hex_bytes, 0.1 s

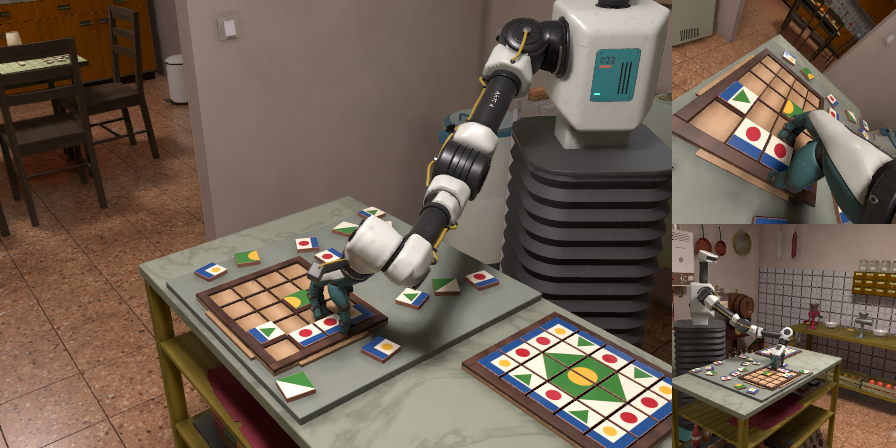R -30 703 1026, 0 100 0, -58 0 81, 54, tips 14 12 125, 24 81 125, 6 82 125, -10 43 56, -22 42 51. Base. Camera 751, -1 45 90, 100 3 0

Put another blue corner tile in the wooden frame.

8008008008008008006778008008008008008008008008008007E680D80D7F381A800800800
